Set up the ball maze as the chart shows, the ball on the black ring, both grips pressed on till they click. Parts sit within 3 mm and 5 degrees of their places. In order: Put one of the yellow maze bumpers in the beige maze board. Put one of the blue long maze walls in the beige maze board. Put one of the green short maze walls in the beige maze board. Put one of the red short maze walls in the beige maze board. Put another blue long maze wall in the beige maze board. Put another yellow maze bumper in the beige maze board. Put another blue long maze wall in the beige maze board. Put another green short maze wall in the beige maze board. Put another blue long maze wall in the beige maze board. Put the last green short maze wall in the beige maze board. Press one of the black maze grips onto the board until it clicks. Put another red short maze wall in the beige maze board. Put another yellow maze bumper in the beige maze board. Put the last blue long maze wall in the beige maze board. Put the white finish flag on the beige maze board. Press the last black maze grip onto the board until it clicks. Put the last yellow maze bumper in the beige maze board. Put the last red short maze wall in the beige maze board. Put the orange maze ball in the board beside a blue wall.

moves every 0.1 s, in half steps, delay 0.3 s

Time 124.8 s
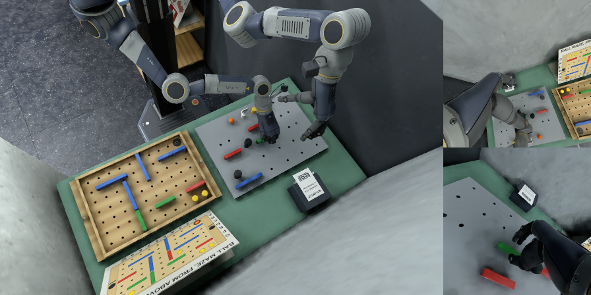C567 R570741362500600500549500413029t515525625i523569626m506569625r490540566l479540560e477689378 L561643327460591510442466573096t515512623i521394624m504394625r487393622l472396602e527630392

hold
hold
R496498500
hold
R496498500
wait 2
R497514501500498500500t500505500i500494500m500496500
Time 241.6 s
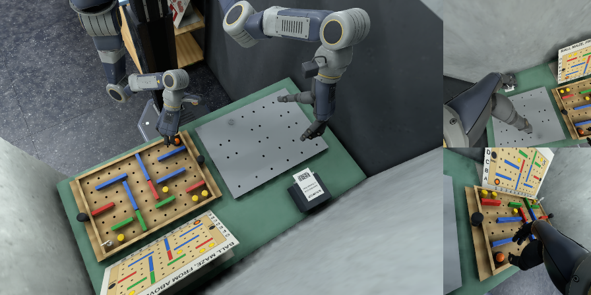C567 R473728347500600500474500403029t516524625i524568625m506569626r490540562l478540555e420722394 L560643327460591510441466573096t515512623i521394624m504394625r487393622l472396602e527630392

R484498459l500500502
R490498475r500500502l501499502
hold
hold
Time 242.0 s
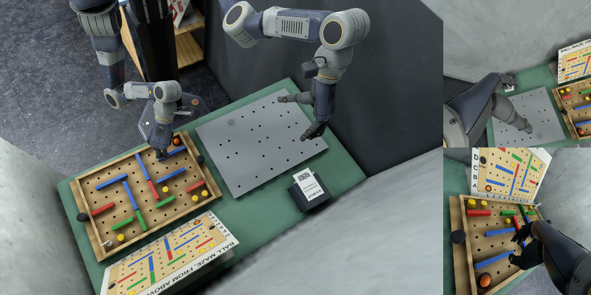C567 R468726334500600501474501403028t515525624i524568625m506569626r490540565l478540558e419721388 L560643327460591510441466573096t515512623i521394624m504394625r487393622l472396602e527630392

hold
R499500502
hold
hold
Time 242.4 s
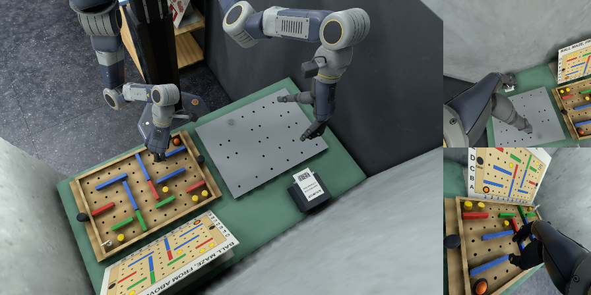C567 R468726332500600501474501403028t515525624i524568625m506569626r490540566l479539559e419721388 L560643327460591510442466573096t515512623i521394624m504394625r487393622l472396602e527630392

hold
hold
hold
hold
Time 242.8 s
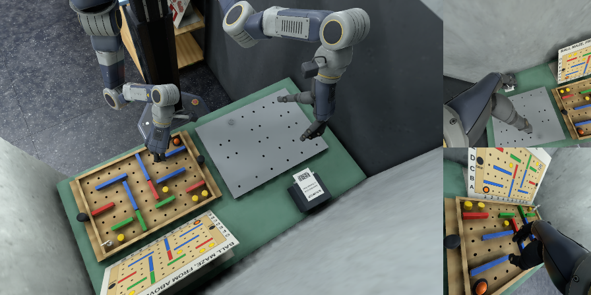C567 R468726332500600501474500403028t515525624i524568625m506569626r490540566l479539559e419721388 L560643327460591510442466573096t515512623i521394624m504394625r487393622l472396602e527630392

hold
hold
hold
hold
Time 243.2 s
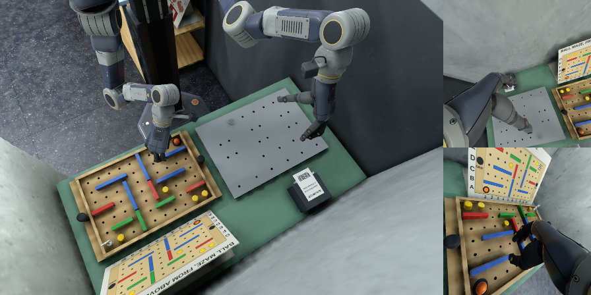C567 R468726332500600501474500403028t515525624i524568625m506569626r490540566l479539559e419721388 L560643327460591510442466573096t515512623i521394624m504394625r487393622l472396602e527630392

done
